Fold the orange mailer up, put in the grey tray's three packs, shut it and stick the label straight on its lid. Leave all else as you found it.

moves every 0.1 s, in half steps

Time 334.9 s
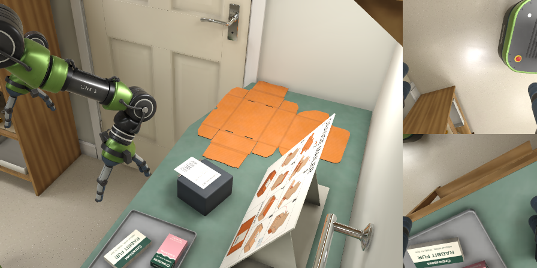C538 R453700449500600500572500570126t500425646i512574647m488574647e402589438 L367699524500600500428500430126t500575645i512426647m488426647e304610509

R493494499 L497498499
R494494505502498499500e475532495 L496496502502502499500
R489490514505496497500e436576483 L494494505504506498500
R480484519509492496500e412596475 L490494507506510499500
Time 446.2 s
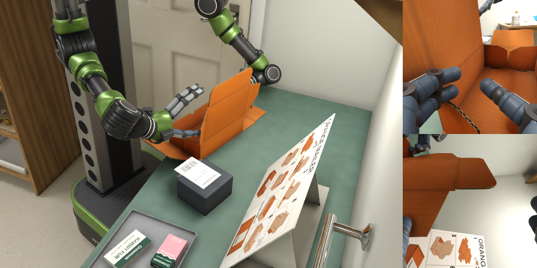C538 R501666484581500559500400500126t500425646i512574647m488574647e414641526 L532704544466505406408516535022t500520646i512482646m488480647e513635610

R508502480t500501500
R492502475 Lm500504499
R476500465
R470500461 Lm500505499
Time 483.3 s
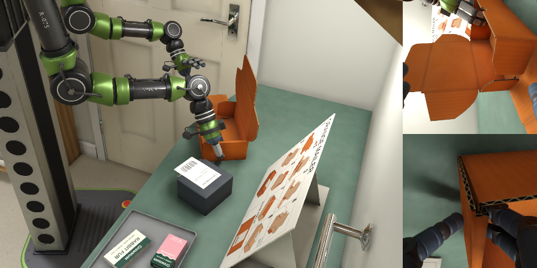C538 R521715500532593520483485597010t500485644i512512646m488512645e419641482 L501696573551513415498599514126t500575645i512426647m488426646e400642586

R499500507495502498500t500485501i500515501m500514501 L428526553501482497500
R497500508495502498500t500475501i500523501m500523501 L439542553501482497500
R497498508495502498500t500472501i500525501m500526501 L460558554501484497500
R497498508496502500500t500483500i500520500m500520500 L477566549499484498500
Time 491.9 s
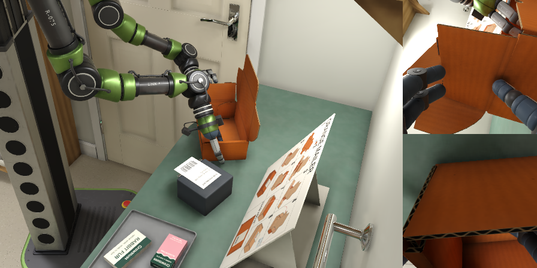C538 R520719506534594506487498599070t500456645i512543647m488543646e424640486 L514698562544479413503597478051t500534645i512465646m488466646e424640595

L502510495503500501500t500504501
L501510493507500501500t500506501
L501510488521500503500t500508501
L501510484535500503500t500510501
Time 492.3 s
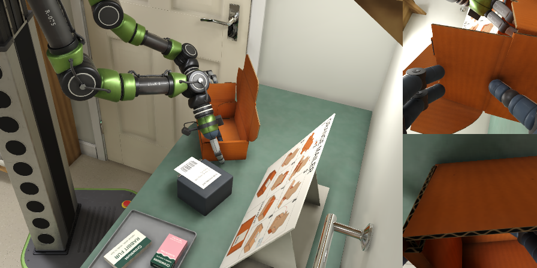C538 R520719506534594506487498599069t500456645i512543647m488543646e424640486 L514699561544483412502598482047t500529644i512464646m488465646e423640594

L502510481545500505500t500513502
L501510479547500506500t500517502
L501510479547500506500t500521503
Ri500511501 L501512479547500506500t500525503
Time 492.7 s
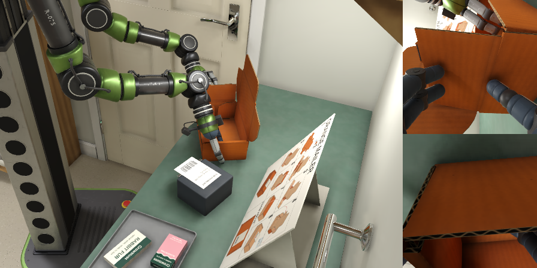C538 R520719506534594506487498599069t500456645i512542647m488543646e424640486 L514701559544508411499600509052t500533645i512464646m488465646e414642591

L503508479546500504500t500518501
Ri500512501 L501508479546498504500t500506500
L501506484546498504500t500487499i500506500m500505500
L502506486546498504500t500475496i500513498m500512498
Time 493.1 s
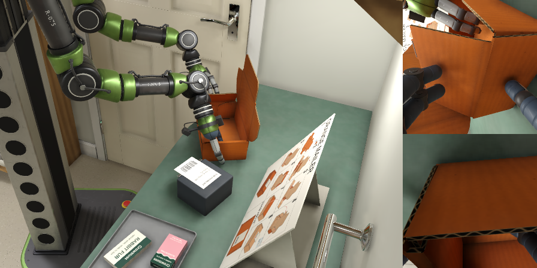C538 R520719505534594506487498599070t500456645i512544646m488543646e424640486 L515702556544534416496593535065t500546646i512462646m488466646e409642590

L502504486547500506500t500468493i500521496m500518496
L504504485547500506500t500475494m500514497
Ri500510501 L502508481545500505500t500488498i500509499m500503500
L504510480542500504500t500495500m500500501
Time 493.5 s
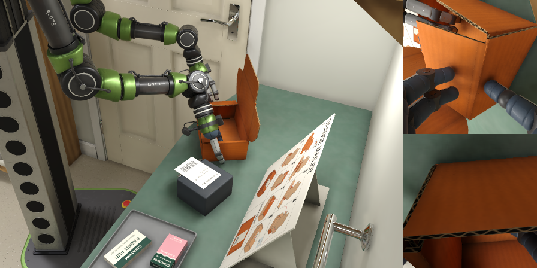C538 R520719506534594506487498599069t500456645i512542646m488543646e424640486 L515704555542557430493579560028t500524642i512476644m488481644e408642589

L503514479542500504500t500502502i500499502m500495502
Ri500512501 L503518479539500503500t500505502i500498501m500495501
L505516482526500503500
Lt500504501i500497501m500496501
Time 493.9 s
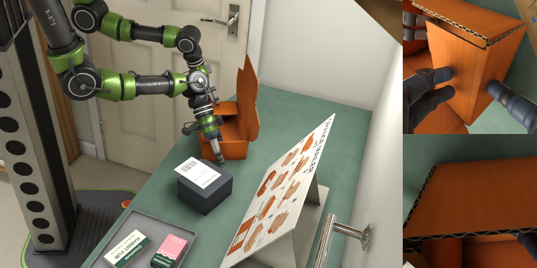C538 R520719506534594506487498599070t500456645i512543646m488543646e424640486 L515706553541572444492565576035t500527644i512474645m488477645e411642589

Lt500502501i500497501
Lt500502501m500497501
hold
hold
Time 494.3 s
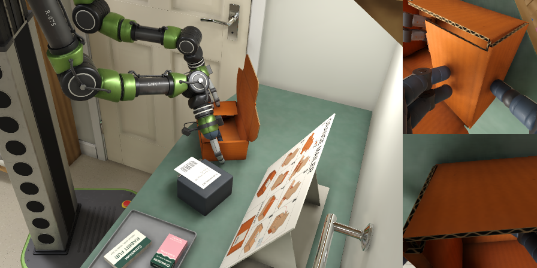C538 R520719506534594506487498599070t500456645i512543646m488543646e424640486 L516706553541573446491562578043t500531645i512471646m488473646e411642588

Ri500511502 Li500499500
Lt500501500m500499500
R496514500496500500500t500496500i500515501m500504500 L498504496503500501500t500498500i500501500m500501500
R498502501500500500500t500488500i500525499m500513500 L500510496517500503500t500494499i500504499m500503499
